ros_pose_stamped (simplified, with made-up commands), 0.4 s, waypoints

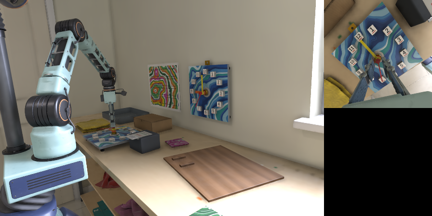R 389 389 102, 0 0 -100, -41 -91 0, 27. Base. Camera -68 -820 404, 54 82 -18, 83 -56 -7
pose: {position: {x: 0.3894, y: 0.3886, z: 0.1025}, orientation: {x: -0.977, y: 0.212, z: -0.001, w: 0.000}}
gripper: {position: 0.0270}
base: {forward: 0.0000, left: 0.0000, turn_left: 0.000}

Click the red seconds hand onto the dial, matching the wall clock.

pose: {position: {x: 0.3894, y: 0.3886, z: 0.0961}, orientation: {x: -0.977, y: 0.212, z: -0.001, w: -0.001}}
base: {forward: 0.0001, left: 0.0001, turn_left: 0.000}
